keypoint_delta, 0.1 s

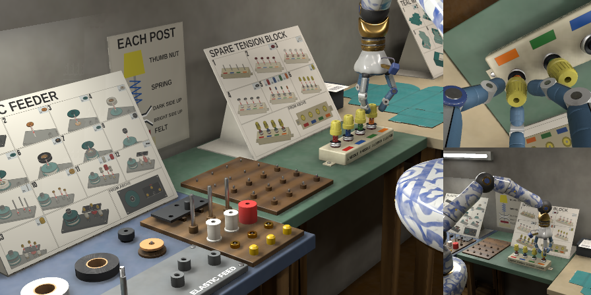R 366 491 1711, 1 100 0, -99 1 12, 31, tips 0 -24 147, 18 12 146, -21 12 146. Base. Camera 582, -1 32 95, 100 4 0

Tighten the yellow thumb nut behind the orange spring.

R500501499495500501504500500t500503500i501498501m502499500 B500500500
